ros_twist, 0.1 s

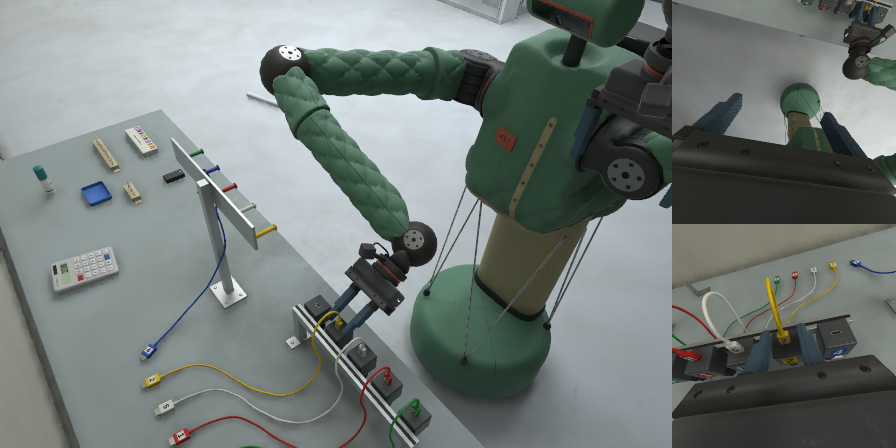R 787 102 144, 87 2 -49, 2 -100 0, 36. L 540 347 550, 0 0 -100, 0 -100 0, 110. Base. Camera 1101 505 901, -43 -57 -70, -80 59 1

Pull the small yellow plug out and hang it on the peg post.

right_twist: {linear: {x: 0.003, y: 0.000, z: -0.003}, angular: {x: 0.00, y: 0.00, z: 0.00}}
right_gripper: {position: 0.008}
left_twist: {linear: {x: 0.003, y: 0.002, z: -0.002}, angular: {x: 0.00, y: 0.00, z: 0.00}}
left_gripper: {position: 0.110}
cmd_vel: {linear: {x: 0.000, y: 0.000}, angular: {z: 0.00}}
